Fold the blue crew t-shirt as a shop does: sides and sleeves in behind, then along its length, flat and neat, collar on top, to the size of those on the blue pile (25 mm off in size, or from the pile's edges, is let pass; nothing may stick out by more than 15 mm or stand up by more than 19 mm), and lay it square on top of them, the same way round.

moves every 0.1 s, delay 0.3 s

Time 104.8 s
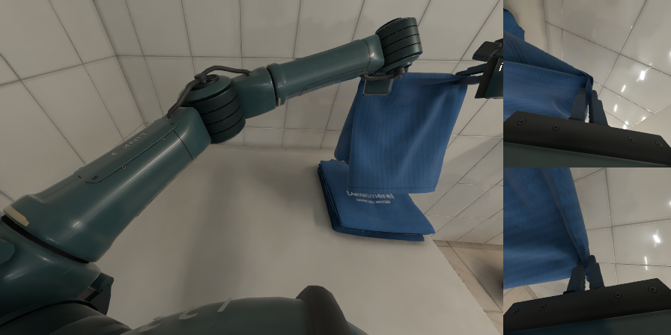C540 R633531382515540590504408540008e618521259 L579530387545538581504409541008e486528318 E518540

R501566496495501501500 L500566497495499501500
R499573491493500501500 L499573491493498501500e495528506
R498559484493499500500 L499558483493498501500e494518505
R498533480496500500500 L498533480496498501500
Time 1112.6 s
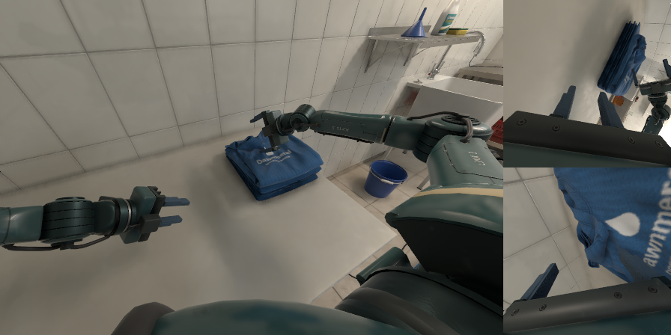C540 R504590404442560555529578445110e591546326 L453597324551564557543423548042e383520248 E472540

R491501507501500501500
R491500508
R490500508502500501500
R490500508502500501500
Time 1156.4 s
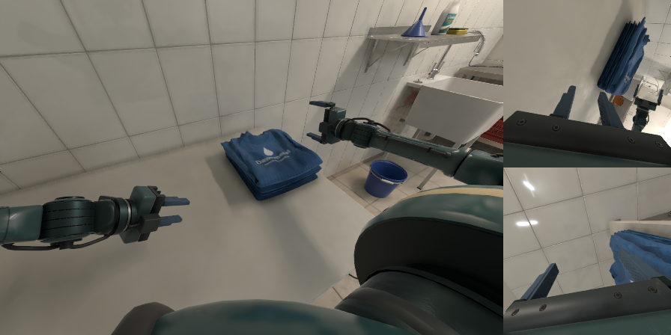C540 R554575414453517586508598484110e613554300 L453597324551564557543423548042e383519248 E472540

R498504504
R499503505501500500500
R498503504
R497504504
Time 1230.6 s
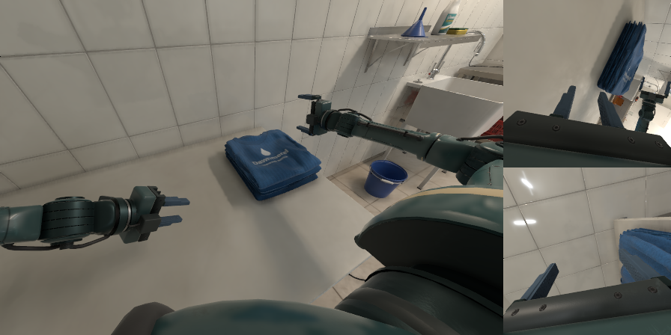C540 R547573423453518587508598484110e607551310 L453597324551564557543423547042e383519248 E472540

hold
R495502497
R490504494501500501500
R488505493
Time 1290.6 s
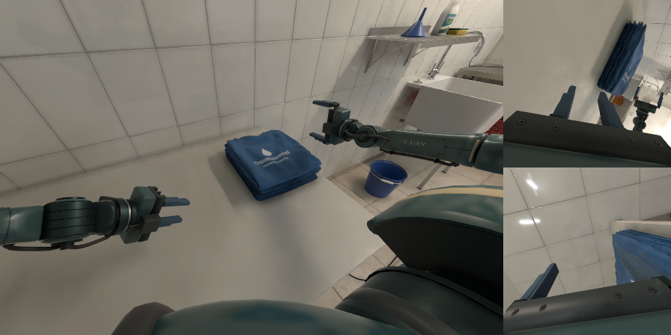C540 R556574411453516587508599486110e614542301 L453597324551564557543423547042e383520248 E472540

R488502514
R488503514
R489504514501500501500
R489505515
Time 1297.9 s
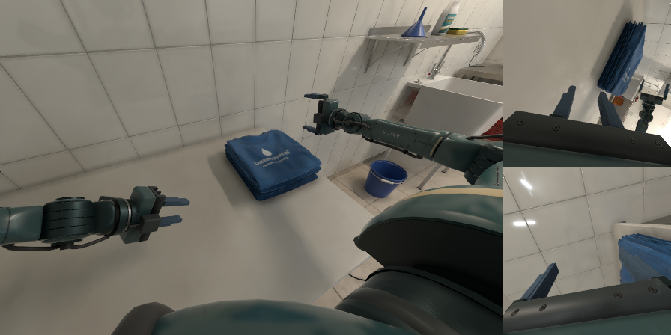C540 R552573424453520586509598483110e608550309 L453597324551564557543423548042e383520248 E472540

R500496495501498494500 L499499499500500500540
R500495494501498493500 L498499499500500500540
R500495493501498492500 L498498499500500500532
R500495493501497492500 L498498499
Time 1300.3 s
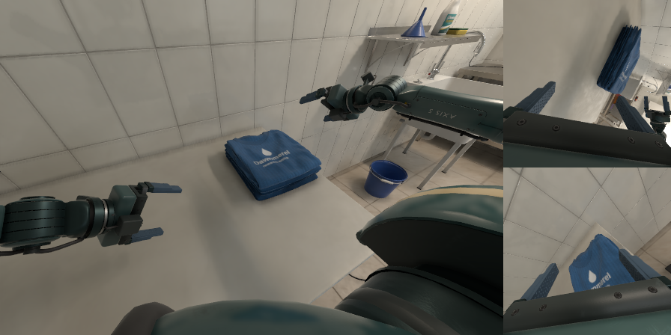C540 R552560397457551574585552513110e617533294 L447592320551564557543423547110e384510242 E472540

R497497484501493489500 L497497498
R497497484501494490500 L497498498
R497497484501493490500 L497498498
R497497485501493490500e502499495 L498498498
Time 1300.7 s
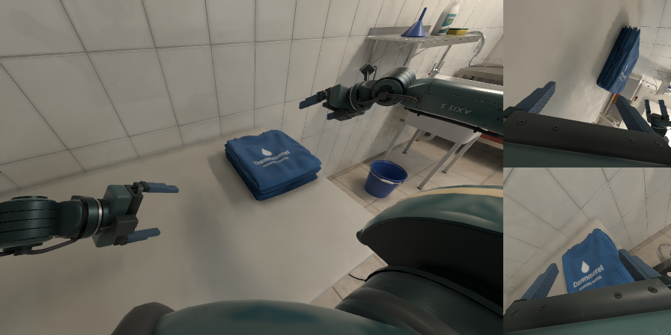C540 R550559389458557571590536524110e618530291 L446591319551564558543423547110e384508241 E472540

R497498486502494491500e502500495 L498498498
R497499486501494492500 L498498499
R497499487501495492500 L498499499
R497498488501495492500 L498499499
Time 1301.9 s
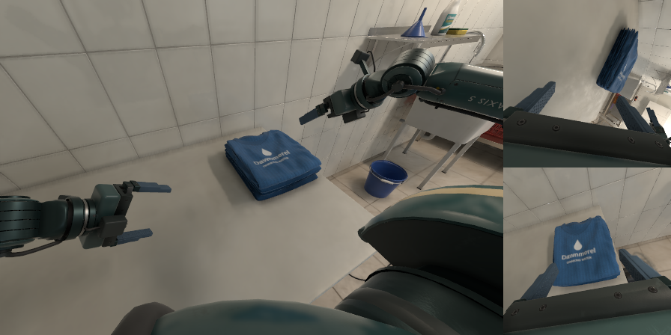C540 R547556373465568565588501547110e620527286 L443589317551564557543423548110e385504238 E472540

hold
R503502502500501502500
R507504505499502503500
R510505507499503504500
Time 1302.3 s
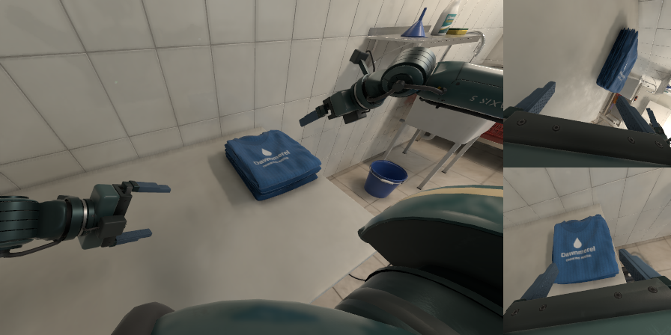C540 R547556372465568565588500547110e620527286 L443589317551564557543423548110e385504238 E472540

R510506508499503505500
R510506508499504505500
R512507509499504505500
R513508510498505506500
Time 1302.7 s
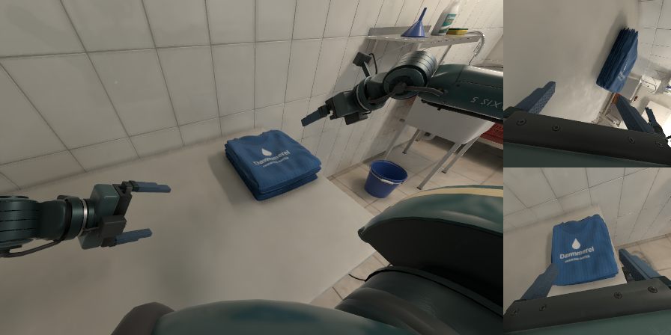C540 R550558374464567565589505544110e620526284 L443589317551564557543423547110e385504238 E472540

R513508510498505507500
R512508511498505508500
R513509511498506508500
R512509511498506508500
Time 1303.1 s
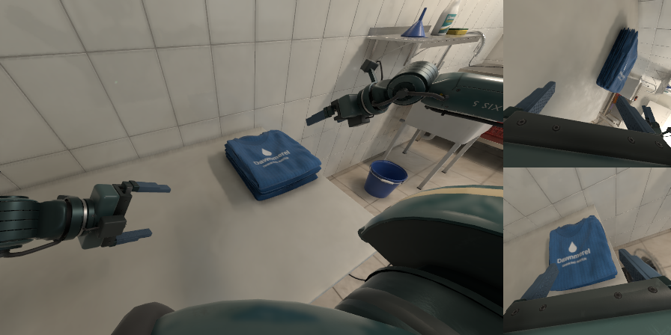C540 R555561379463565566591514538110e620526282 L443589317551564557543423547110e385504238 E472540

R512509512498506508500
R512509512498506509500
R511510512498507509500
R510509511498507509500
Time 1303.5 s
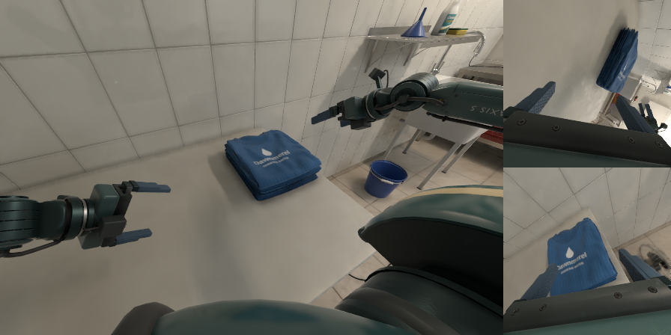C540 R560565383460563567592526530110e620526283 L443589317551564557543423547110e385504238 E472540

R510509511498507509500
R509508511498507510500
R507509511497507510500
R506508511497508510500
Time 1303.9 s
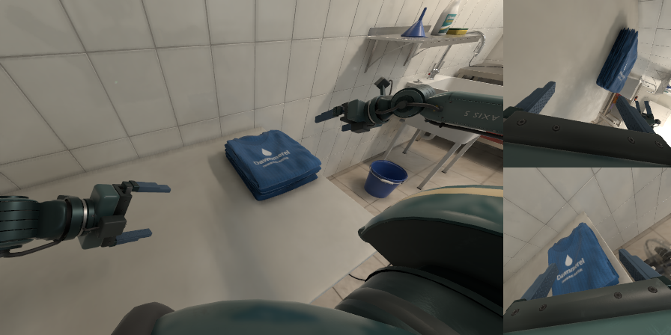C540 R565569389459559569590540519110e620528284 L443589317551564557543423547110e385504238 E472540

R506507510497508510500
R504506509498508510500
R503506509498508510500
R501506508497507511500
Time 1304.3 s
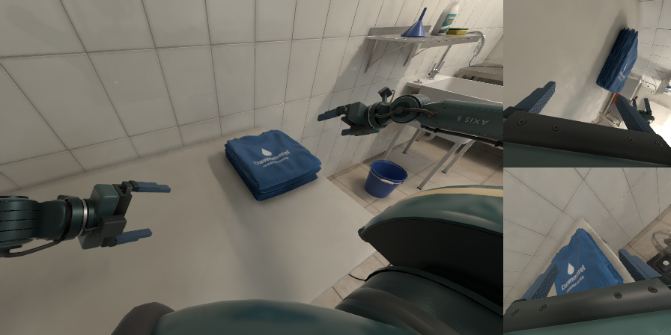C540 R568573393458555572584554507110e620529286 L443589317551564557543423547110e385504238 E472540

R500505508498507511500
R498504508499507511500
R497504507499506511500
R496502507500504512500
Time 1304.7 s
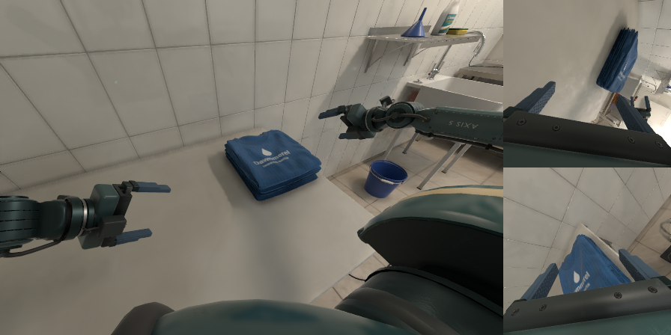C540 R569575397458551575574567496110e619531289 L443589317551564557543423547110e385504238 E472540

R494502506500504512500
R493502505500504512500
R492502504501503511500
R490500504501503511500
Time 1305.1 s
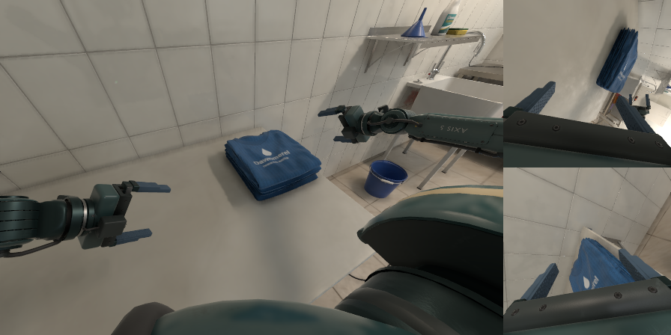C540 R568577400455544578560579490110e619533291 L443589317551564557543423547110e385504238 E472540

R489501503500503511500
R489501503500503511500
R488500502501503510500
R487500502501503510500
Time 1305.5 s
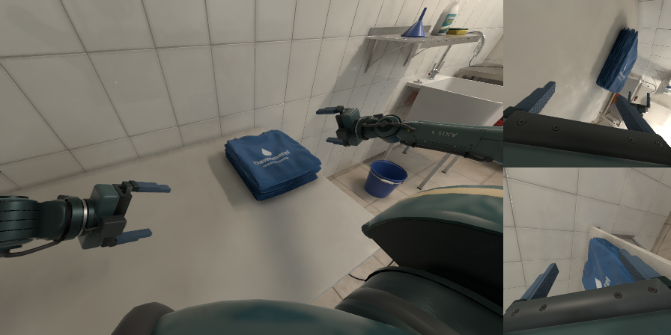C540 R564577402453536581545588487110e618537293 L443589317551564557543423547110e385504238 E472540

R488500501501503509500
R488500501501503509500
R488500501500502509500
R489499501500502508500
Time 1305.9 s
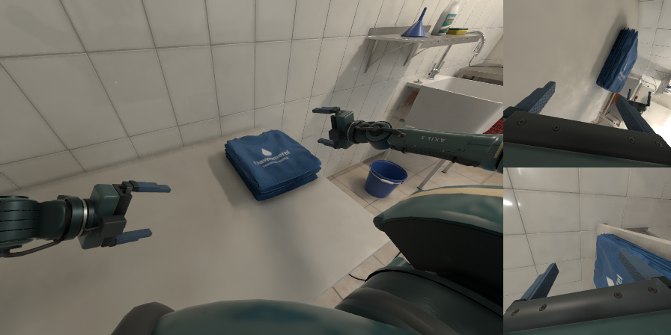C540 R558578403452527583530594486110e617540295 L443589317551564557543423547110e385504238 E472540

R489499500501502507500
R489500499501502506500
R490499500500502506500
R492499500500501505500
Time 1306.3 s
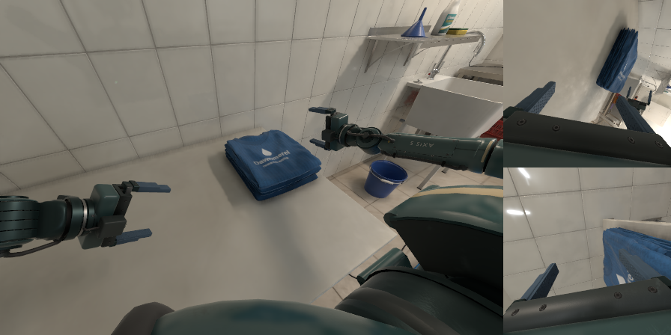C540 R553578404452521585517598486110e616542297 L443589317551564557543423547110e385504238 E472540

R493499500500501504500
R496500500
hold
hold
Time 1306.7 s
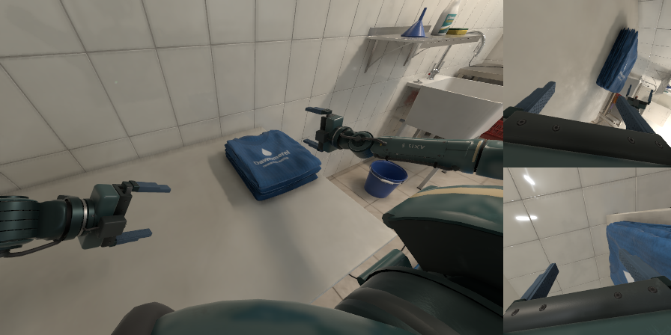C540 R549577404452516586509599486110e615542299 L443589317551564557543423547110e385504238 E472540

R500504499501500500500
R499508497502500501500
R499510497
R499509497501500501500
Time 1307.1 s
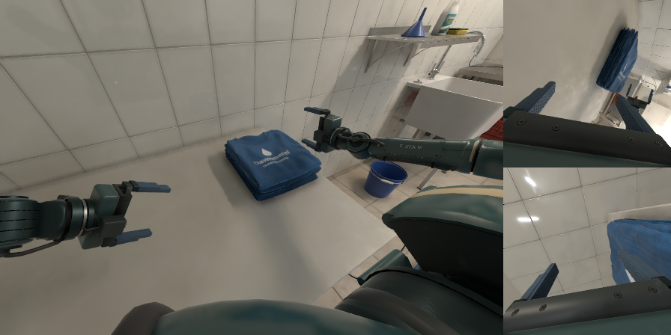C540 R548577404453516587507599486110e615542299 L443589317551564557543423547110e385504238 E472540

R499508498502500501500
R499509498502500501500
R499508498
R500507498501500501500
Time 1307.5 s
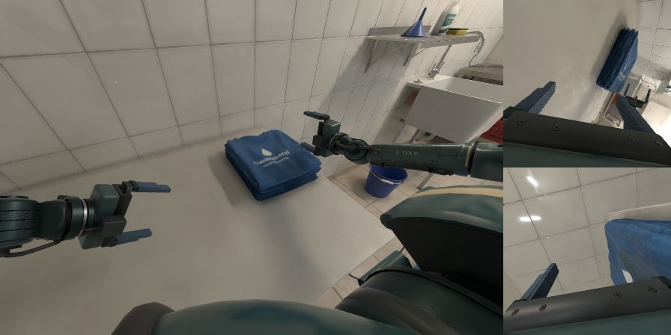C540 R548581402453513587506599489110e614543301 L443589317551564557543423547110e385504238 E472540

R500507499
R500508500501500500500
R500508500
R501507500
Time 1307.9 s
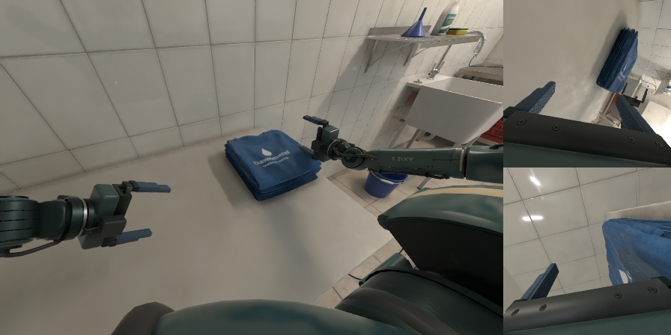C540 R548585402453510587505599491110e614543302 L443589317551564557543423547110e385504238 E472540

R502505500
R502504501
R503503501
R504503501
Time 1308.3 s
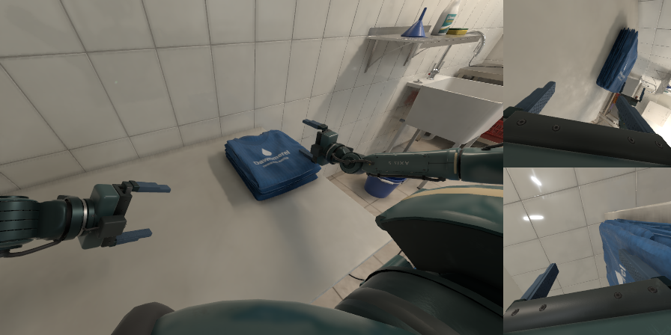C540 R548588402453510587505600491110e613544303 L443589317551564557543423547110e385504238 E472540

R504502501
hold
hold
hold
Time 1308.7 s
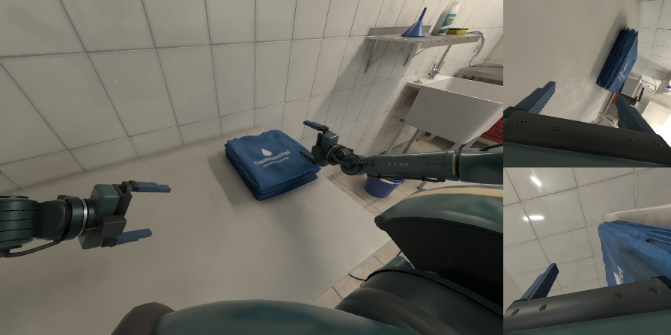C540 R549589402453510587505600491110e613544303 L443589317551564557543423547110e385504238 E472540

hold
R500501500
R501503501
R502505501
R502505501
R501505501
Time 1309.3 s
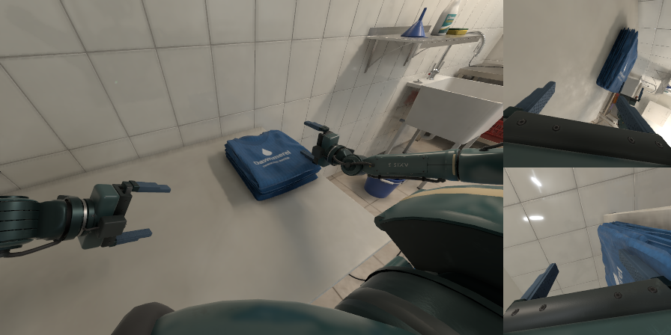C540 R550590402453510588505600491110e613544303 L443589317551564557543423547110e385504238 E472540

R501506501
R502507501499500499500
R503508501
R503510501
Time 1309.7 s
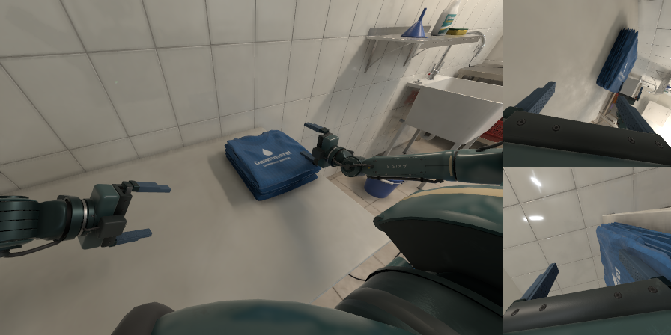C540 R550591403453509588504600492109e612545304 L443589317551564558543423547110e385504239 E472540

R500501501500500500500
hold
R501503501
hold
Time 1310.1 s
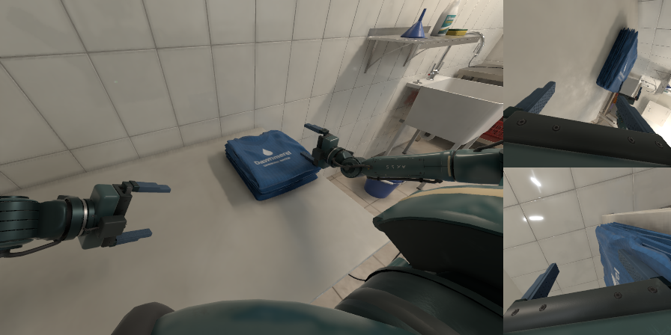C540 R550591403452510587504600491109e612545304 L443589317551564558543423547110e385504239 E472540

hold
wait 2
R501503500500501498500
R501504500
hold
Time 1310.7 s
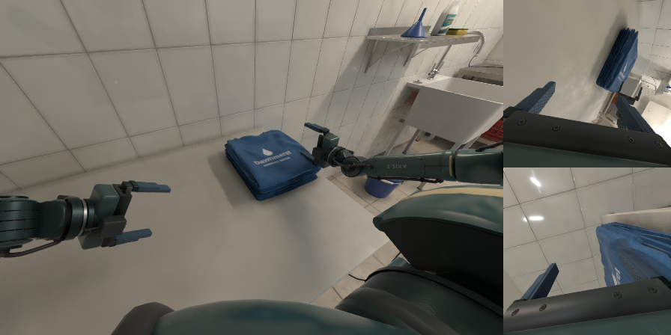C540 R550591403452510587504600491109e612544304 L443589317551564558543423547110e385504239 E472540

R501505500
hold
hold
hold
hold
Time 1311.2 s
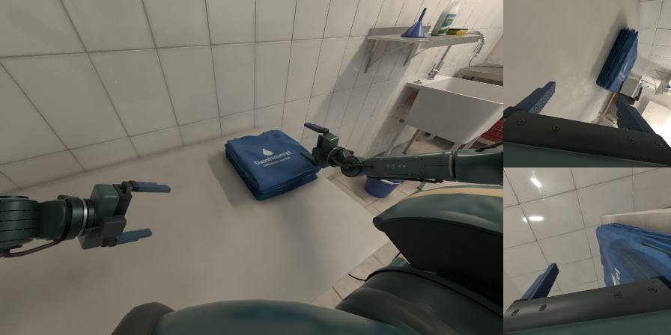C540 R550591403453510588505600491109e612545304 L443589317551564558543423547110e385504239 E472540

hold
R501500500
R501498500
R501495500
R500491500
R500487501499499499500
R500485501
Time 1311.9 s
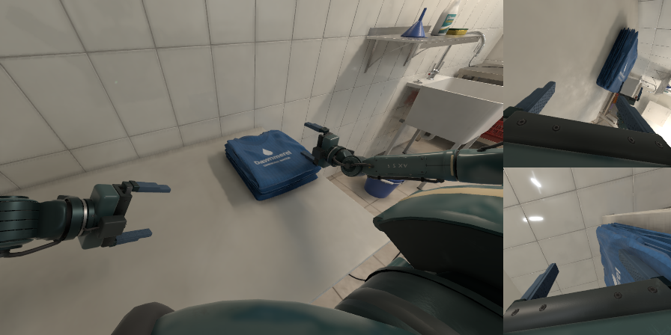C540 R550590402453510588505599491109e613544303 L443589317551564557543423547110e385504238 E472540

R500486501
R501486502
R502487505
R502487506500500500500
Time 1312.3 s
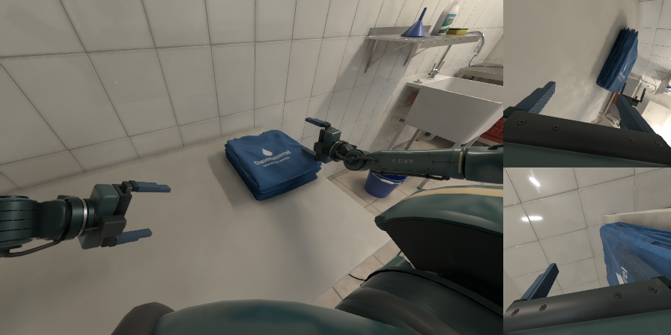C540 R550585403452512587506599490110e614543301 L443589317551564557543423547110e385504238 E472540

R503488507499500500500
R503490507
R503492506
R502495505500500499500
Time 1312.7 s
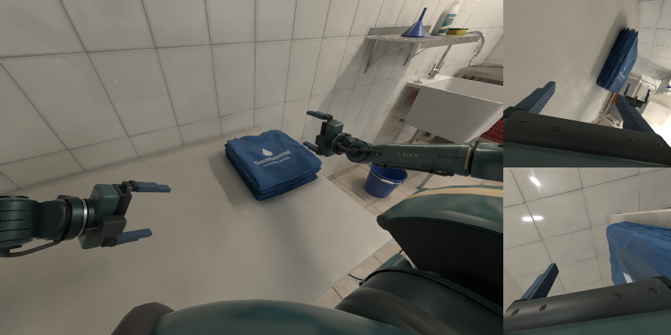C540 R551579405452512587506599489110e615542300 L443589317551564557543423547110e385504238 E472540

R501497503
hold
hold
hold
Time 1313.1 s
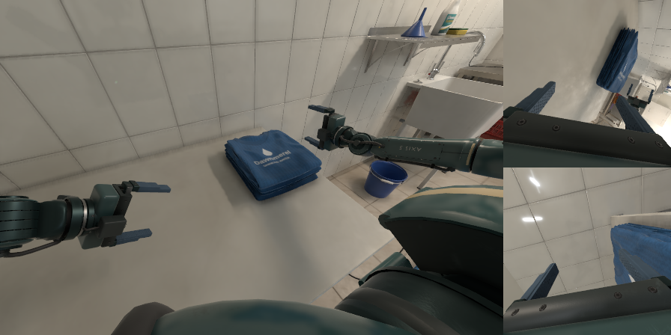C540 R552576407452513587507599489110e615542300 L443589317551564557543423547110e385504238 E472540

R499503503
R498507506500500501500
R497510508501500501500
R497512509501501501500
R498514507501501501500
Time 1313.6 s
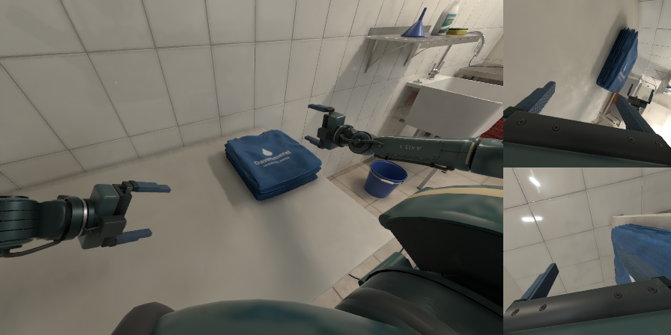C540 R552577408452513587507599489110e614543302 L443589317551564558543423547110e385504238 E472540

R499515504
R500515502
R500515500
R500514500
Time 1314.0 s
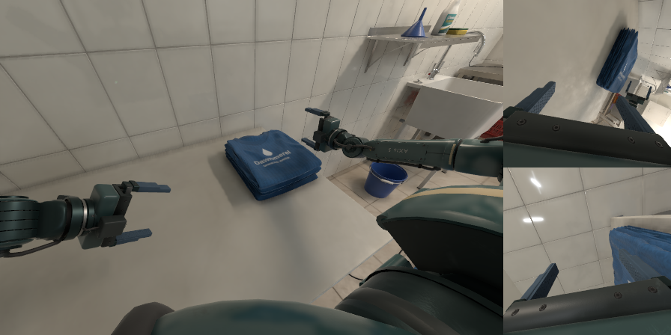C540 R551582411453511588505599490110e611544306 L443589317551564557543423547110e385504238 E472540

R500510500
hold
R500501500
hold
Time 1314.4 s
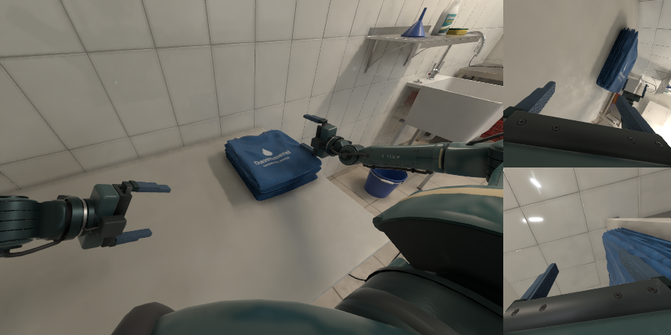C540 R551588412453511588505599490110e609546308 L443589317551564557543423547110e385504238 E472540

hold
R500501500
R500503500
R500505500
R499506500
R499506500
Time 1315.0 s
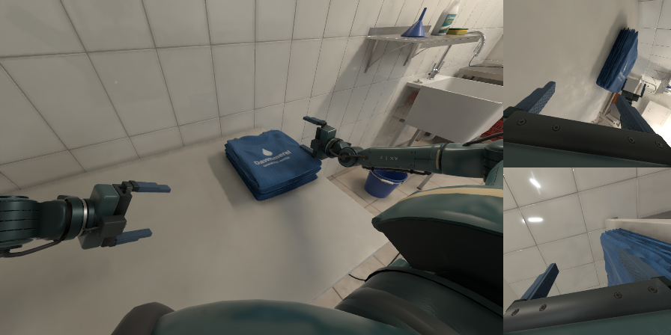C540 R551589412453511588505599490110e609546308 L443589317551564557543423547110e385504238 E472540

R500505500
R500506500
R500507500500499500500
R500508500
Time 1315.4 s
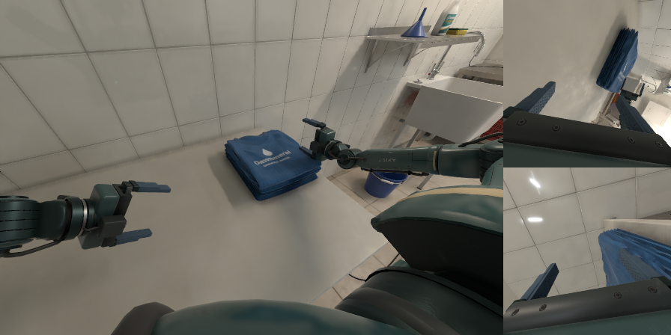C540 R551591412453511588505599491109e609546309 L443589317551564558543423547110e385504238 E472540

R500510500500500500500
R500512500
R500501501
hold
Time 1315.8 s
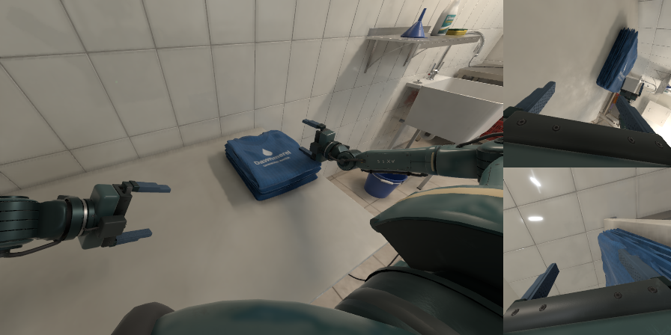C540 R551592412452510587504600492108e608547310 L443589317551564558543423547110e385504239 E472540

hold
hold
hold
hold
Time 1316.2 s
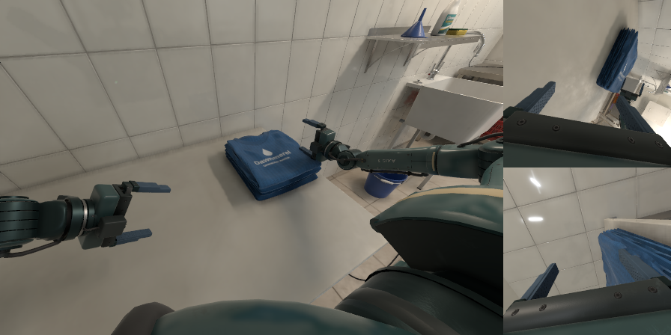C540 R551592412453510587505599491109e609547309 L443589317551564558543423547110e385504238 E472540

hold
R500503500
R500504500
R500505500
hold
R500505500
R500506500
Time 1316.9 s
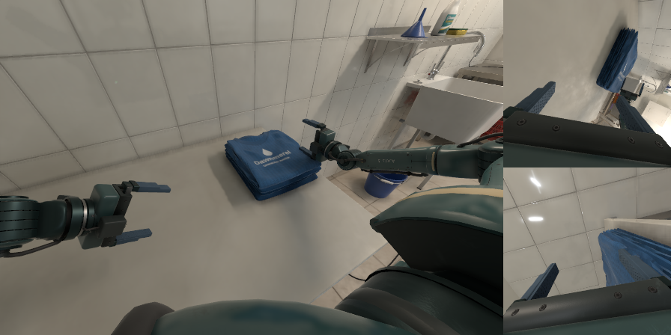C540 R551592412453510587505600491109e608547309 L443589317551564558543423547110e385504239 E472540

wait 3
R500501501
hold
Re500504498
R500503500
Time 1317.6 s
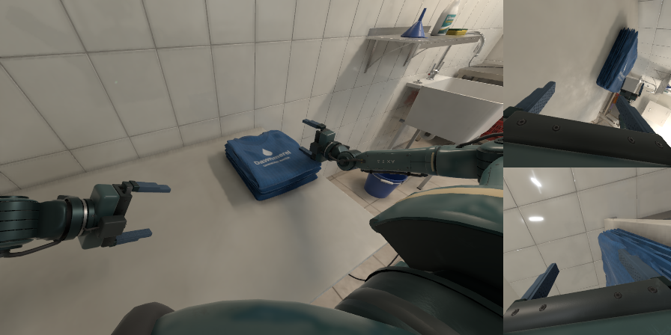C540 R551592412453510588505600492109e609547309 L443589317551564558543423547110e385504239 E472540

Re501505497
hold
R501503500e501506497 Le500500500
R501503500e501507496
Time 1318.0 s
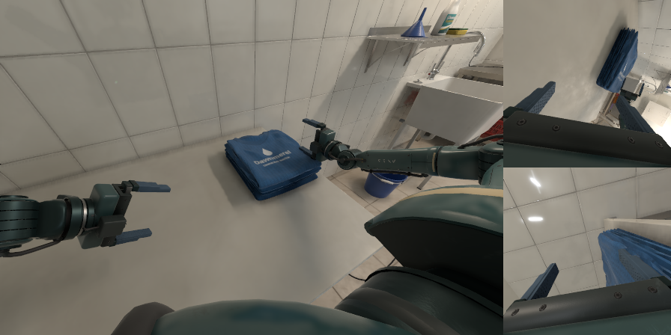C540 R551591412453510587505600491109e609548308 L443588317551564558543423547110e386504239 E472540

Re501506497
hold
R501503500e501506497
R501503500499501500500e501510496
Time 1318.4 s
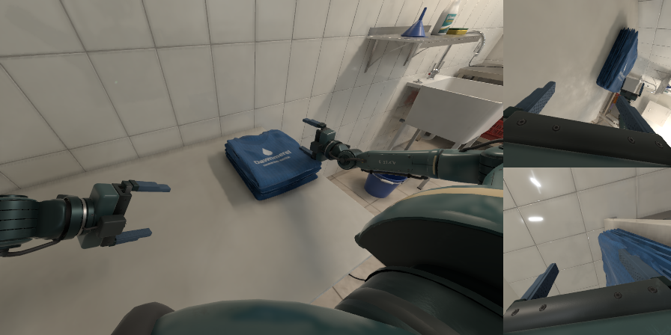C540 R551591412452510587505600491109e610550307 L443589317551564557543423547110e385504239 E472540

R501504500e501509496
Re501508496
R501503500
Re501510495
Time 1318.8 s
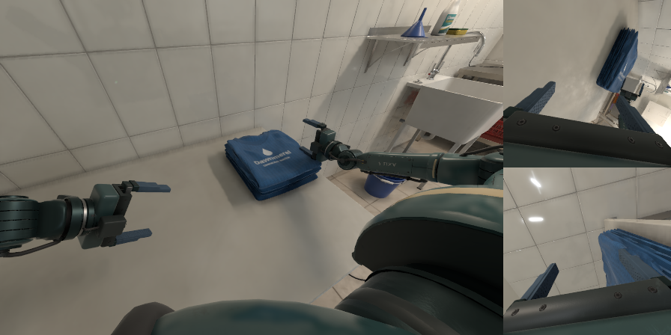C540 R551591412453510588504599491109e610553306 L443589317551564558543423547110e385504239 E472540

R501504500e501514494
R502504500e501514493
Re500516493
R502504500e500519490
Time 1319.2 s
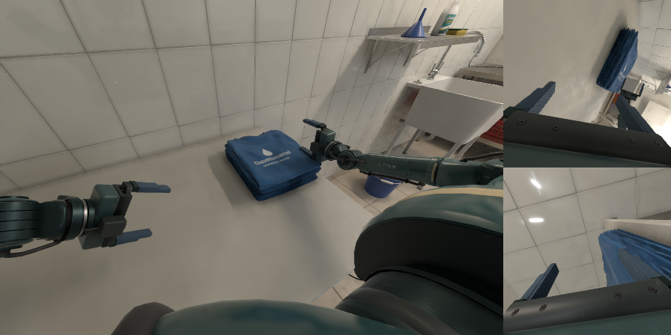C540 R551591412453510588504600491109e611557304 L443589317551564558543423547110e385504238 E472540

Re498522491
Re497523490
R502503499e497521490
Re497516493
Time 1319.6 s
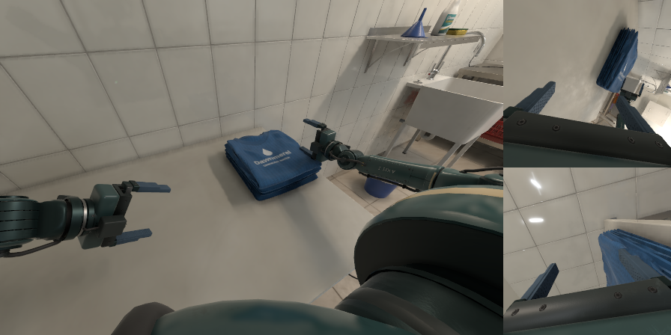C540 R551591412452510587504600491109e610565300 L443589317551564558543423547110e385504239 E472540

R501502500
R500500501
R501496501499500499500e495513495
R500492500e493520492
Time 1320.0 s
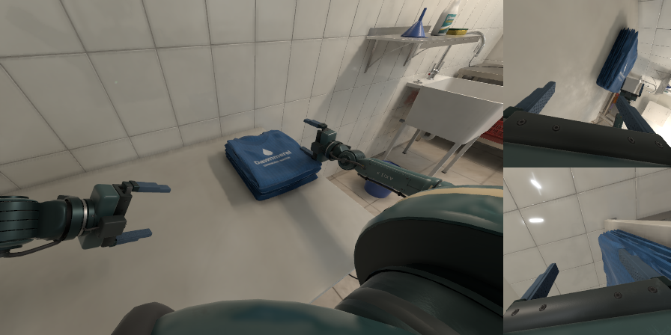C540 R551591412452510587504600491109e609571297 L443589317551564558543423547110e385504238 E472540

R500490500499500499500
R500488501
R501488501
R500489500499500498500
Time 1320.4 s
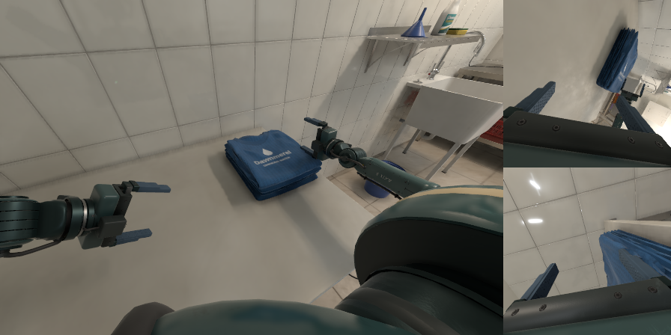C540 R551589412452511587505599490110e606578295 L443589317551564557543423547110e385504238 E472540

R500490499499499496500
R500490499500498493500
R500490499500497491500
R500491498500497490500
